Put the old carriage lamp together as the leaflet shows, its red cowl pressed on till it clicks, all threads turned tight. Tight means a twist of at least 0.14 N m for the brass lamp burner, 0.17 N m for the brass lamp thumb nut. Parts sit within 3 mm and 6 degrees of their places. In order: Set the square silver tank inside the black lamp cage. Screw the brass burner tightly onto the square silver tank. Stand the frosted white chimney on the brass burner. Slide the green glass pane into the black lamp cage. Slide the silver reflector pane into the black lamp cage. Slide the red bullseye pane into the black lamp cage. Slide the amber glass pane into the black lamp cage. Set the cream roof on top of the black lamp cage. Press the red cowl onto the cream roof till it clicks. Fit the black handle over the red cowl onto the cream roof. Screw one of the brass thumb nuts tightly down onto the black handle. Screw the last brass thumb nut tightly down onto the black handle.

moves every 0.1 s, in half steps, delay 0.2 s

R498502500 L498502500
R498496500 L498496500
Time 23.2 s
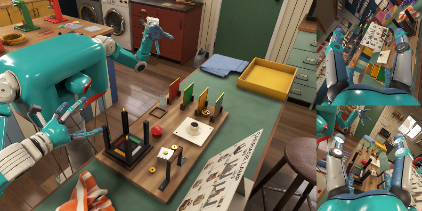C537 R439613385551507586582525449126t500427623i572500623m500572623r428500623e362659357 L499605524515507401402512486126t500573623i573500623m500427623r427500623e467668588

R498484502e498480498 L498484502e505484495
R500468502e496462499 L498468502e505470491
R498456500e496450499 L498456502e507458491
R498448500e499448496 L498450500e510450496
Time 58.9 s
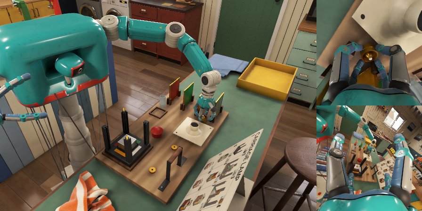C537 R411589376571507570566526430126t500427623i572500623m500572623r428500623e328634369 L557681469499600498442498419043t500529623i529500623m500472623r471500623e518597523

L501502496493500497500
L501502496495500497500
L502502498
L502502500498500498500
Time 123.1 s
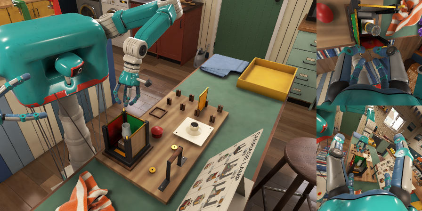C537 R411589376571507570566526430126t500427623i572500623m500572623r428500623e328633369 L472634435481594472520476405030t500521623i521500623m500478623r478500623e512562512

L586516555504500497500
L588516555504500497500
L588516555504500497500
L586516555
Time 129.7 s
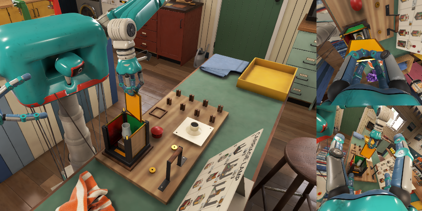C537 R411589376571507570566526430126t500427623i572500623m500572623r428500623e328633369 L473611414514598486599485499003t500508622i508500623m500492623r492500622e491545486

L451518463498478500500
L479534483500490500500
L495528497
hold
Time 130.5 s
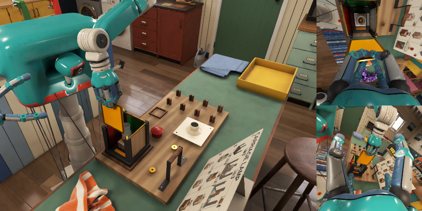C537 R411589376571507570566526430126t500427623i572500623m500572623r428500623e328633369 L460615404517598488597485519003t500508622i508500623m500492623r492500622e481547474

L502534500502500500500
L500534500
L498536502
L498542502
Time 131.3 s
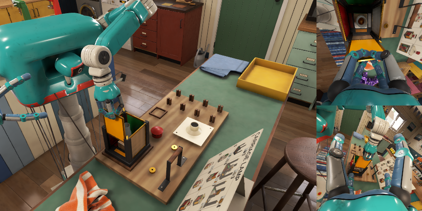C537 R411589376571507570566526430126t500427623i572500623m500572623r428500623e328633369 L461631403517598489597485519003t500508622i508500623m500492623r492500622e482556470

L498566500
L500550500
L500536502
L498526502e495508495
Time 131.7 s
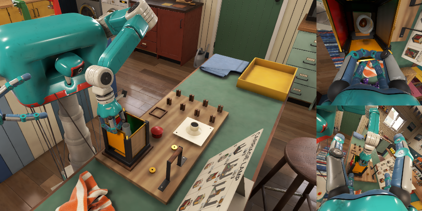C537 R411589376571507570566526430126t500427623i572500623m500572623r428500623e328633369 L461647403517598489597485519003t500508622i508500623m500492623r492500622e482563466

L498514502
hold
hold
hold
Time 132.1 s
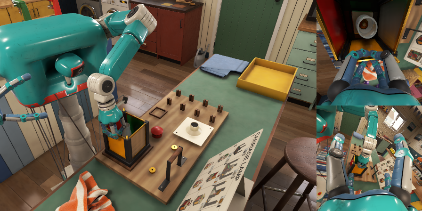C537 R411589376571507570566526430126t500427623i572500623m500572623r428500623e328634369 L461652404517598489597485519003t500508622i508500623m500492623r492500622e481565466

Lt500492496i488500493m500513493r511500494
L498500500500502500500t500501500i499500500m500501500r501500500
L498498500t500502500i501500500m500499500r499500500
L498492502500498500500t500502500i502500500m500498500r498500500
L496474503t500503499i503500499m500497499r497500499
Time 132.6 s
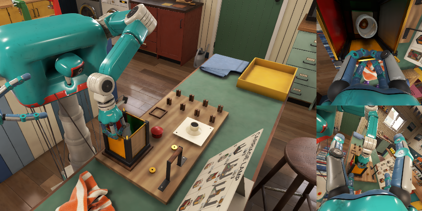C537 R411589376571507570566526430126t500427623i572500623m500572623r428500623e328634369 L460651403517598489597485518006t500510623i510500624m500490624r490500623e481565466

L499454506t500508500i508500499m500491499r492500499
L517440517t500519500i518500499m500481499r481500499
L539438528500502502500t500524501i525500500m500476500r476500501
L565464538503502506500t500518500i520500500m500480500r480500501
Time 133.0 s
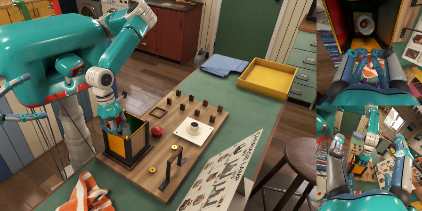C537 R411589376571507570566526430126t500427623i572500623m500572623r428500623e328634369 L462642405517598489597485519022t500519623i517500622m500483623r483500622e483559469

L584492545503500506500
L593508548503500506500t500503500i505500500
L593510548503500506500m500498500
L593512548505500505500
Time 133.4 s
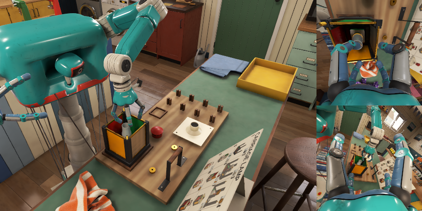C537 R411589376571507570566526430126t500427623i572500623m500572623r428500623e328634369 L479638414513599491598489518059t500536623i536500623m500464623r464500623e495557482

L593512548505500505500
L593510548503500506500
L593510548503500504500e533510553
L593510548503500504500e526510548
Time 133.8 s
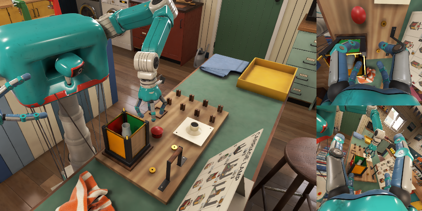C537 R411589376571507570566526430126t500427623i572500623m500572623r428500623e328634369 L499640425509599494598493518060t500537623i537500623m500463623r463500623e505561495

L593510546503500506500
L593512548503500506500
L593510546503500506500
L591516546503500506500
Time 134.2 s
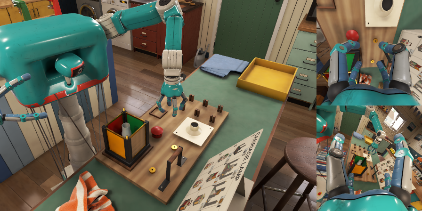C537 R411589376571507570566526430126t500427623i572500623m500572623r428500623e328634369 L519642435505600497598496518060t500537623i537500623m500463623r463500623e511564505

L586528545503500504500
L575552538503500504500
L559574529
L535588517502498500500
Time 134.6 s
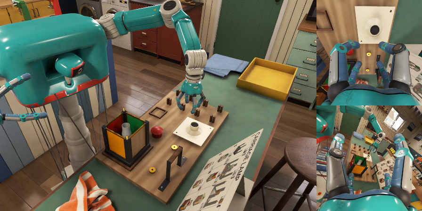C537 R411589376571507570566526430126t500427623i572500623m500572623r428500623e328634369 L538649445500600499598500518060t500537623i537500623m500463623r463500623e515572510

L515590508
L503572504500500500500
L498550502
L498526502
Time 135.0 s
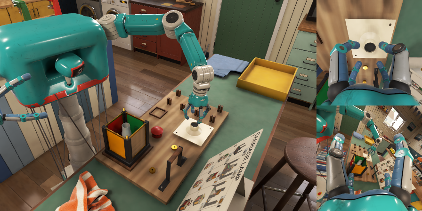C537 R411589376571507570566526430126t500427623i572500623m500572623r428500623e328634369 L543667448500600500598500518060t500537623i537500623m500463623r463500623e516583508

hold
hold
hold
L502516498t500495500i495500500m500505500r505500500
L501532494500502500500
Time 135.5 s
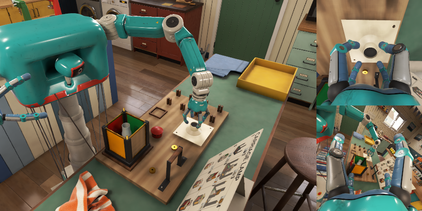C537 R411589376571507570566526430126t500427623i572500623m500572623r428500623e328634369 L543670448500600500598500518060t500537623i537500623m500463623r463500623e516584507

L501534496t500495500r505500500
L500526498t500495500i496500500m500505500r505500500
L498516500t500495500i496500500m500505500r505500500
Lt500495500i496500500r505500500
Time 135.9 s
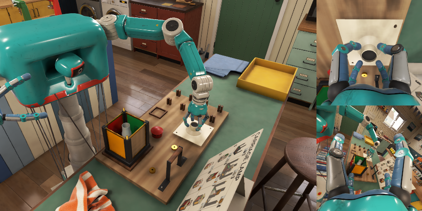C537 R412589376571507570566526430126t500427623i572500623m500572623r428500623e328634369 L543675447500600500599500517050t500532623i532500623m500468623r468500623e515589505

Lt500495500i496500500m500505500r505500500
Lt500495500i496500500m500505500r505500500
Lt500495500i496500500m500499500r505500500
Lt500500499i496500501m500499500r500500499
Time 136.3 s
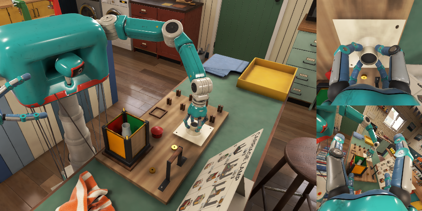C537 R411589376571507570566526430126t500427623i572500623m500572623r428500623e328634369 L543677447500600500599500517040t500525623i527500623m500472623r473500623e515589505

Lt500495498i495500499m500507498r507500498
Lt500486494i482500492m500523491r520500491
Lt500478489i471500484m500533483r532500483
L500496502t500482492i476500488m500527487r526500487
L498476502
L498450500
L498422500e500446510
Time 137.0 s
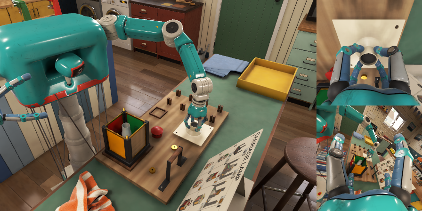C537 R412589376571507570566526430126t500427623i572500623m500572623r428500623e328634369 L543676447500600500599500517036t500523623i525500623m500473623r476500623e515588505

L496402501500502500500t500482491i475500487m500529485r526500486
L485396496500508500500t500480490i472499485m500532483r529499484
L468400493500516500500t500478488i470499482m500534480r532499481
L445414485500530500500t500477487i468499480m500536479r533499479
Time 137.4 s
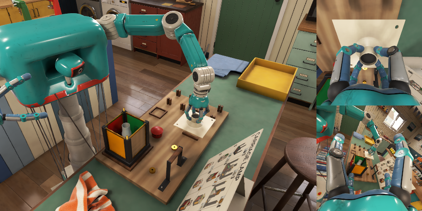C537 R411589376571507570566526430126t500427623i572500623m500572623r428500623e328634369 L543658447500600500599500516036t500523623i525500623m500473623r476500623e515576508

L425432478500542500500i468499481
L410452472500552500500i469499481r533499480
L402468469500556500500
L398478468500556500500
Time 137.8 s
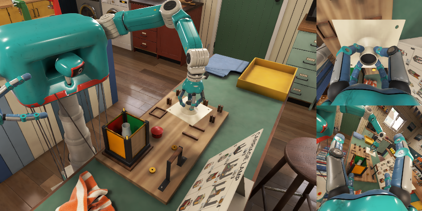C537 R411589376571507570566526430126t500427623i572500623m500572623r428500623e328634369 L530641442500600500600500491036t500522622i524500622m500473623r476500623e513567509

L398480468498556500500
L398478468498558500500
L400478470500558500500i469499481r533499480e479482461
L400478468500556500500i469499481r533499480e475480456
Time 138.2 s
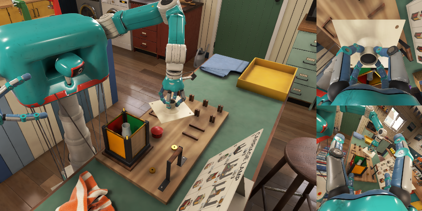C537 R411589376571507570566526430126t500427623i572500623m500572623r428500623e328634369 L508636434500600500587500450035t500522622i524500622m500473623r476500623e510563504

L400480468500556500500t500478488i469499481r533499480
L400480468498558500500i469499481r533499480
L400480470498556500500i469498481r533498480
L402486469500554500500i469498481r533498480
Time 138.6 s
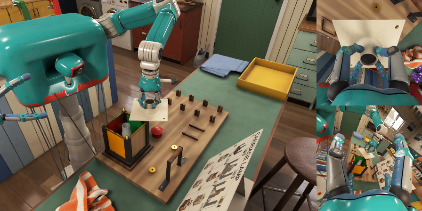C537 R411589376571507570566526430126t500427623i572500623m500572623r428500623e328634369 L487631427500600500558500418036t500522622i524500622m500473623r476500623e504560493

L408496470500552500500i469498481r533498480
L438518482498534500500i469498481r533498480
L472536492498514500500i469498481r533498480
L492528499500504502500i469498481r533498480
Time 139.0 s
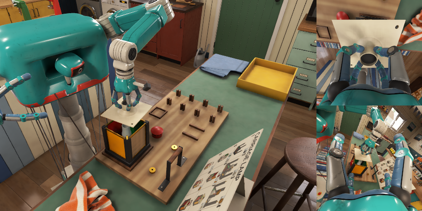C537 R411589376571507570566526430126t500427623i572500623m500572623r428500623e328634369 L466629419500600500522500402035t500522622i524500622m500473623r476500623e498561483

L498510500i469498481r533498480
Li469498481r533498480
Li469498481r533498480
Li469498481r533498480
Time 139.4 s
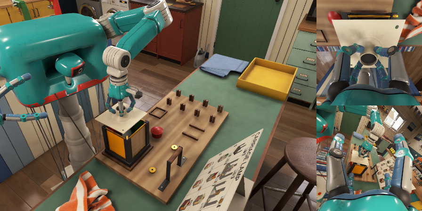C537 R411589376571507570566526430126t500427623i572500623m500572623r428500623e328634369 L465634419500600500518500402035t500522622i524500622m500473623r476500623e497563481

L504500499i469498480m499536478r533498479
L505502495i469498480m499536478r533498479
L507502495502500500500i469498481m499536479r533498480
L507502495i469497481m499536478r533497479
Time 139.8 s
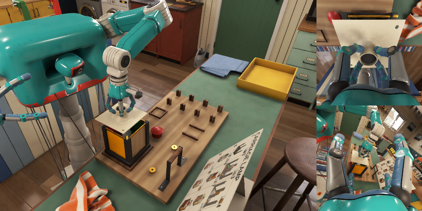C537 R411589376571507570566526430126t500427623i572500623m500572623r428500623e328634369 L465634418500600500518500402035t500522622i524500622m500473623r476500623e498563481

L507502495i469497481m499536478r533497479
L507504495500502500500i469497481m499536478r533497479
L507506495i469497481m499536478r533497479
L505506495502500500500i469497481m499536478r533497479
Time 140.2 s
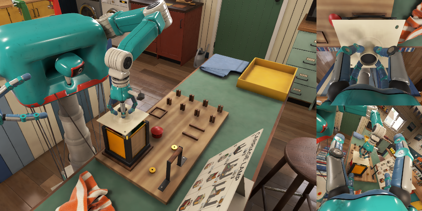C537 R411589376571507570566526430126t500427623i572500623m500572623r428500623e328634369 L467635417500600501518501402035t500522622i524500622m500473623r476500623e497564480

L502508498i469497481m499536478r533497479
L500510500i469497481m499536478r533497479
L500510500i469497481m499536478r533497479
L498512500i469497481m499536478r533497479
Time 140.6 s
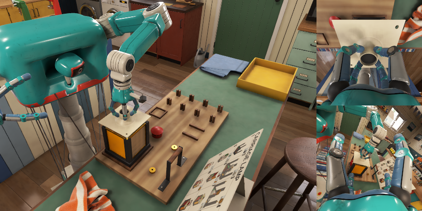C537 R411589376571507570566526430126t500427623i572500623m500572623r428500623e328634369 L468636416500600502518502402035t500522622i524500622m500473623r476500623e497566479

L498512502i469497481m499536478r533497479
L498512502i469497481m499536478r533497480
L498512502t500478489i469497481m499536478r533497480
L498512502i469497481m499536478r534497480
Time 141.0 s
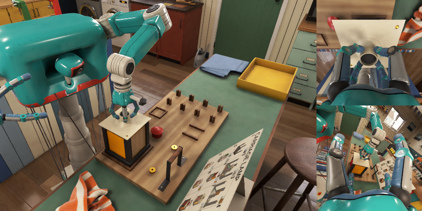C537 R411589376571507570566526430126t500427623i572500623m500572623r428500623e328634369 L468639416500600502518502402035t500522622i524500622m500473623r476500623e497567479

L498510502i469497481m499536478r534497480
L498506500i469497481m499536478r534497479
Li469497481m499536478r534497479
L498502502i469496481m499536478r534497479
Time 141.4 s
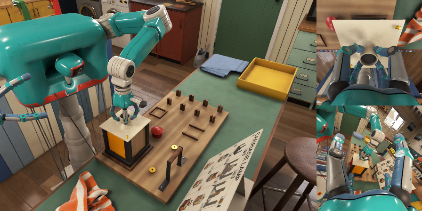C537 R411589376571507570566526430126t500427623i572500623m500572623r428500623e328634369 L468641416500600502518502402035t500522622i524500622m500473623r476500623e497568478

Li469496481m499536478r534496479
Lt500480490i472498484m499533481r531498482
Lt500491496i486498494m499516494r515498494
L498502500500502500500t500501500i500500501m500500501r500500501
L498500500t500502500i501500500m500498500r498500500
L498496502500500500500t500503500i502500500m500497500r497500500
L500480502t500503500i503500499m500497499r497500499
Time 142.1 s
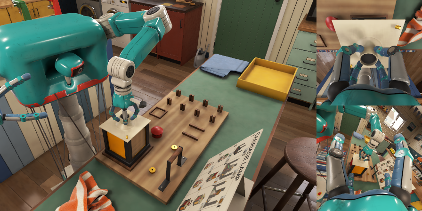C537 R411589376571507570566526430126t500427623i572500623m500572623r428500623e328634369 L468641416500600502517502401040t500524623i526500623m500471624r474500624e497568478

L500460502t500511500i510500500m500491500r491500500
L517456517498512500500t500517500i517500500m500485500r484500500e510472527
L543468540498532500500t500515500m500488500e530480550
L566490558498546500500i510500500e545494568
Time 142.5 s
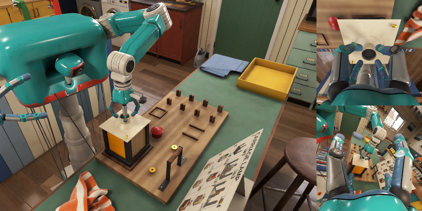C537 R411589376571507570566526430126t500427623i572500623m500572623r428500623e328634369 L470634417499600502514502401057t500534623i534500623m500464623r466500623e498564481

L578510566498554500500e549504577
L578524568498556498500e547516579
L576530569498556498500t500501500e543522580
L571546563498552500500e536528571
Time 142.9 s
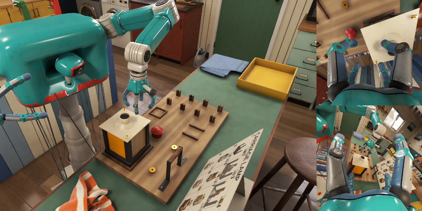C537 R411589376571507570566526430126t500427623i572500623m500572623r428500623e328634369 L485635430500600501476501403073t500543623i543500623m500457623r457500623e508565497

L561568553498544500500e527532554
L542588536500530500500e519542527
L521600519500516500500
L509604509500508500500
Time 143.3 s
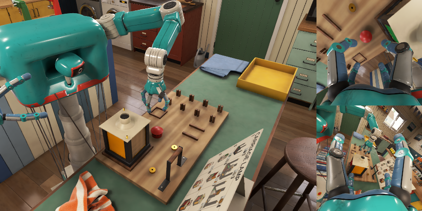C537 R411589376571507570566526430126t500427623i572500623m500572623r428500623e328634369 L498648442500600500446500416074t500544623i543500623m500456623r457500623e514572509

L503600504
L498584500
L498560500
L500534500
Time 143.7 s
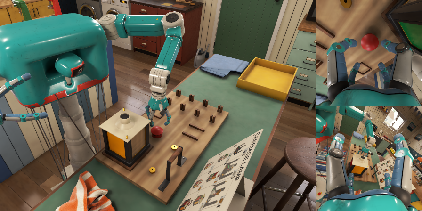C537 R411589376571507570566526430126t500427623i572500623m500572623r428500623e328634369 L499669443499600501443500418074t500544623i543500623m500456623r457500623e515584506

hold
hold
L498500502
Lt500498500i498500500m500502500r502500500
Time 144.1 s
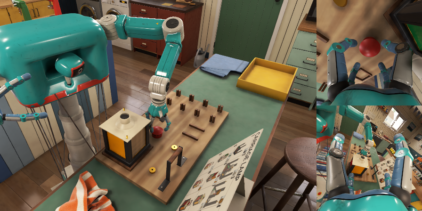C537 R411589376571507570566526430126t500427623i572500623m500572623r428500623e328634369 L499673443500600500443500418074t500544623i543500623m500456623r457500623e515586505

L498516498t500495500i495500500m500505500r505500500
L497536494
L497544494t500495500i495500500m500505500r505500500
L498540498t500495500i495500500m500505500r505500500
L500526500t500495500i495500500m500505500r505500500
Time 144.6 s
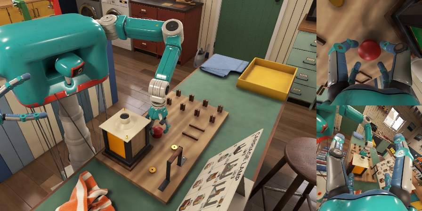C537 R411589376571507570566526430126t500427623i572500623m500572623r428500623e328634369 L499679442500600501443500418065t500539623i539500623m500461623r461500623e515590503

Lt500495500i496500500m500505500r505500500
Lt500495500i495500500m500505500r505500500
Lt500495500i496500500m500505500r505500500
Lt500495500i496500500m500505500r505500500
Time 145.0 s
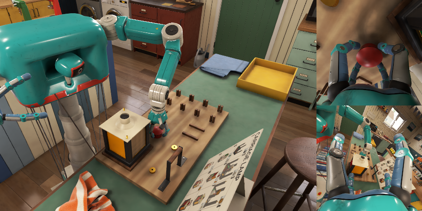C537 R411589376571507570566526430126t500427623i572500623m500572623r428500623e328634369 L499682442500600500443500418053t500533623i534500623m500466623r466500623e515592502

Lt500495500i496500500m500505500r505500500
Lt500501500i496500500m500501500r505500500
Li496500501r500500499
Lt500496499i497500499m500506498r505500498
Lt500481493i477500490m500526489r525500489
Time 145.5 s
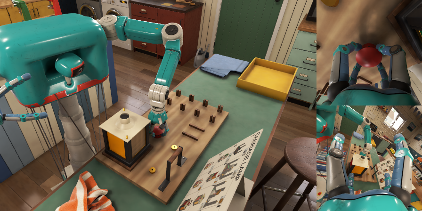C537 R411589376571507570566526430126t500427623i572500623m500572623r428500623e328634369 L499682442500600500443500418049t500531623i530500623m500468624r470500624e515592503

Lt500469484i462500476m500541475r541500475
Lt500466479i456500467m500546466r546500466
Li457500469r545500467
L498500502t500468481
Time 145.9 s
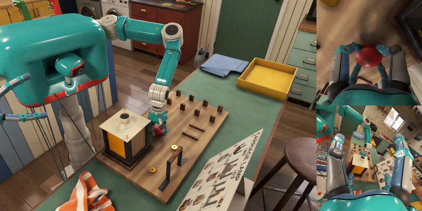C537 R411589376571507570566526430126t500427623i572500623m500572623r428500623e328634369 L499682442500600500443500418043t500527622i528500622m500471623r472500622e515592503

L498486502
L498466502
L498442500
L498420500e503446518
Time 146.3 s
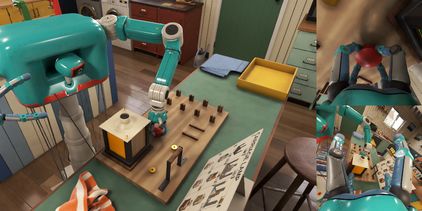C537 R411589376571507570566526430126t500427623i572500623m500572623r428500623e328634369 L499680442500600500443500418042t500526622i528500622m500471623r472500622e515590504

L498408502e501440520
L498402502e499444520
L494404499500504500500e497450517
L487406492500510500500e493452507
